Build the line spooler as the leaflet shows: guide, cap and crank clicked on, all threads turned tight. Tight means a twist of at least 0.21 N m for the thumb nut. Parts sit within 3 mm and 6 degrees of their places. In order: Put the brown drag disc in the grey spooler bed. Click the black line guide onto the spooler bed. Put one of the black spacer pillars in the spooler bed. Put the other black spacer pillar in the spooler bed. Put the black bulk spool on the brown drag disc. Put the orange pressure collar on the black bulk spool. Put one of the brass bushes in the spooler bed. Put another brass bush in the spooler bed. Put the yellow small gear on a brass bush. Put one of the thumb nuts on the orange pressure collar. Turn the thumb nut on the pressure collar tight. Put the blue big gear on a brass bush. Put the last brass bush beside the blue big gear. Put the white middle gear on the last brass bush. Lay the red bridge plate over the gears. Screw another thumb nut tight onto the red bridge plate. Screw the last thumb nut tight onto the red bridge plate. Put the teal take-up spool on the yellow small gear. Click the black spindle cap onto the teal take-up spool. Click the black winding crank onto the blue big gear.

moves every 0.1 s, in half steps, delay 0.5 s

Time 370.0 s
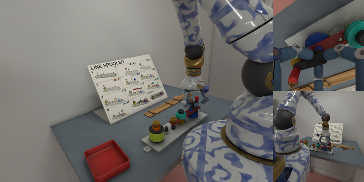C520 R556580403500600500406500533021t500482631i515509630m483510630e529455357

Rt500503499i497498498m504498498
R500500500t500499500i501500500m499500500
R500498500t500499500i501501500m499500500e492504498
Rt500498500i502501500m498500500e492504498
R498498499t500498500i502501500m498501500
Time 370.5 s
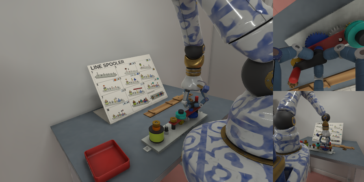C520 R556580403500600500406500533021t500482631i515509630m484510631e529455357

R500492500t500495500i504502500m496502500
R500474500t500495500i504503501m496502500
R500454500t500497501m498501501
R501428498t500494501i507504502m494503501
